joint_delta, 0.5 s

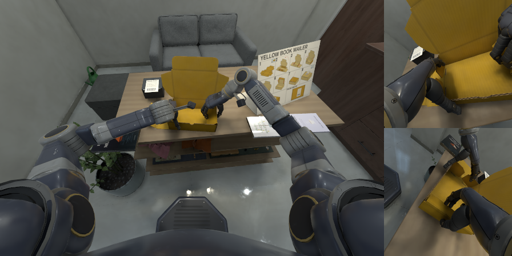R joints 29 64 -61 68 84 -86 -60, 541 -104 48, 0 -4 -100, 1 100 -4, 39, tips 15 18 125, 24 72 125, 6 73 125, -10 41 64, -21 40 59. L joints 34 67 -90 104 27 -80 85, 530 77 48, 12 -15 -98, -97 -20 -9, 96, tips 15 18 118, 21 -118 115, 5 -123 113, -13 -123 112, -29 -117 92. Torso joints 501. Base. Head 0 54. Camera 106 0 552, 58 0 -82, 0 -100 0

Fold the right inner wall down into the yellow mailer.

R500500500500500500500499t500501500i500500500l500500500 L500500500499502501500500t500507496i500497498m499500501r501498498l499496496 B500500500
